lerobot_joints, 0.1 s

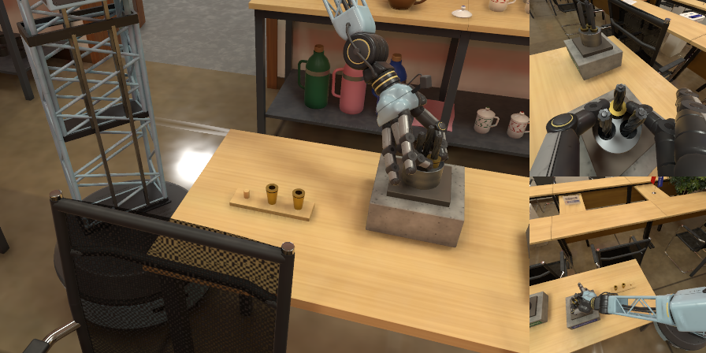R joints -59 78 -40 78 32 -9 114, 909 454 171, 81 5 -58, 8 -100 3, 25, tips 0 -25 176, 30 104 173, 0 23 178, -30 100 175. Torso joints 730. Camera 1477 -339 822, -67 42 -61, 54 84 -1
{"j1.pos": -59.3, "j2.pos": 78.5, "j3.pos": -40.1, "j4.pos": 78.3, "j5.pos": 31.8, "j6.pos": -9.2, "j7.pos": 113.9, "grip.pos": 16, "thumb_x.pos": 0.0, "thumb_y.pos": -25.0, "thumb_z.pos": 175.7, "index_x.pos": 30.3, "index_y.pos": 103.9, "index_z.pos": 172.9, "middle_x.pos": 0.0, "middle_y.pos": 23.0, "middle_z.pos": 177.9, "ring_x.pos": -30.3, "ring_y.pos": 100.0, "ring_z.pos": 174.6, "t1.pos": 729.7}

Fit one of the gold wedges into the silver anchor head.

{"j1.pos": -59.3, "j2.pos": 78.6, "j3.pos": -40.2, "j4.pos": 78.2, "j5.pos": 31.9, "j6.pos": -8.9, "j7.pos": 113.8, "grip.pos": 17, "thumb_x.pos": 0.0, "thumb_y.pos": -26.0, "thumb_z.pos": 175.7, "index_x.pos": 30.3, "index_y.pos": 102.2, "index_z.pos": 173.4, "middle_x.pos": 0.0, "middle_y.pos": 23.0, "middle_z.pos": 177.7, "ring_x.pos": -30.3, "ring_y.pos": 99.9, "ring_z.pos": 174.7, "t1.pos": 729.6}
